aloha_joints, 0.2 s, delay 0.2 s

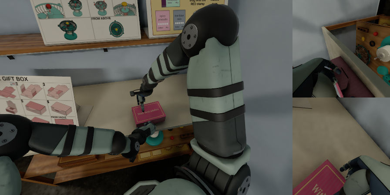R joints 150 9 -7 115 -3 -15 7, 476 -243 857, -28 23 -93, 93 -19 -33, 54, tips 13 -11 103, 12 75 107, 5 37 62, -9 33 55. L joints 116 -12 60 115 18 43 -102, 366 -204 823, 75 -21 -63, 30 95 4, 39, tips 12 -2 98, 12 -72 99, 6 -37 62, -8 -34 55. Torso joints 611. Base. Head -34 46. Camera 123 -47 1345, 58 -39 -72, -56 -83 0
[2.016, -0.215, 1.052, 2.016, 0.308, 0.742, -1.786, 0.48, 0.012, -0.002, 0.098, 0.012, -0.072, 0.099, 0.006, -0.037, 0.062, -0.008, -0.034, 0.055, 2.620, 0.160, -0.121, 2.015, -0.060, -0.265, 0.114, 0.67, 0.013, -0.011, 0.103, 0.012, 0.075, 0.107, 0.005, 0.037, 0.062, -0.009, 0.033, 0.055, 0.611, 0.000, 0.000, 0.000, -0.592, 0.799]

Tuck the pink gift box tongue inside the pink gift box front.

[2.174, -0.068, 1.180, 2.271, 0.480, 0.745, -1.603, 0.50, 0.012, -0.002, 0.098, 0.012, -0.075, 0.099, 0.006, -0.037, 0.062, -0.008, -0.034, 0.055, 2.891, 0.192, -0.256, 2.072, -0.063, -0.471, 0.010, 0.75, 0.013, -0.012, 0.103, 0.013, 0.088, 0.104, 0.005, 0.037, 0.062, -0.009, 0.034, 0.055, 0.611, 0.000, 0.000, 0.000, -0.591, 0.799]
